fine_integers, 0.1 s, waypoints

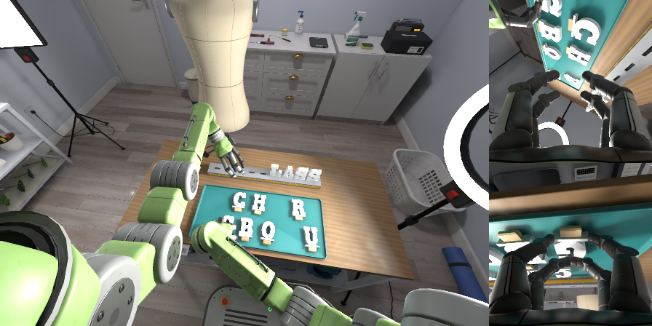R 372 130 29, 43 -4 -90, 8 100 0, 48, tips 18 -31 146, 18 33 146, -18 5 137, -18 -5 137. L 561 99 190, -35 -55 -76, 88 8 -46, 34, tips 18 25 147, 18 -25 147, -18 -25 146, -18 25 146. Base. Camera 107 11 837, 60 8 -79, 14 -99 0
37241,13005,2870,1075,26959,-258,4785,1835,-3088,14582,1842,3297,14604,-1842,511,13693,-1842,-495,13689,56144,9889,18992,17973,22494,-10558,3405,1828,2512,14685,1842,-2493,14664,-1842,-2543,14645,-1842,2522,14642,0,0,0

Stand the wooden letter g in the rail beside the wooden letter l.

37740,12759,4921,668,26007,-319,3382,1835,327,13287,1842,-1494,12512,-1842,-990,13057,-1842,994,13051,56163,9903,18987,17975,22499,-10557,3412,1829,2526,14687,1842,-2502,14650,-1842,-2576,14652,-1842,2554,14650,56,72,-4
